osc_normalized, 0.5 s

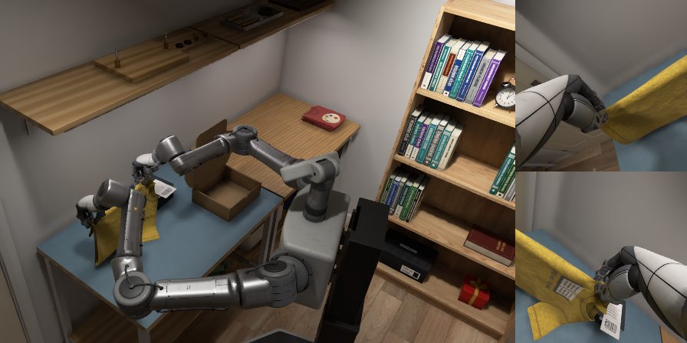R 730 -155 1006, 5 -1 -100, 99 -16 5, 0, tips 19 51 131, 28 63 135, 6 61 135, -11 57 131. L 772 105 1004, 4 0 -100, -99 17 -4, 0, tips 19 -50 131, 21 -64 136, 6 -60 135, -11 -55 131. Base. Camera -13 1072 2161, 19 -78 -60, -95 -31 10

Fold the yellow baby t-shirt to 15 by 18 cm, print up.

[0.123, 0.000, 0.224, -0.011, -0.048, 0.000, 1.00, 0.000, 0.000, 0.000, 0.000, 0.000, 0.000, 0.000, 0.000, 0.000, 0.000, 0.000, 0.000, 0.126, 0.001, 0.227, -0.020, -0.051, -0.002, 1.00, 0.000, 0.000, 0.000, 0.000, 0.000, 0.000, 0.000, 0.000, 0.000, 0.000, 0.000, 0.000, 0.000, 0.000, 0.000]
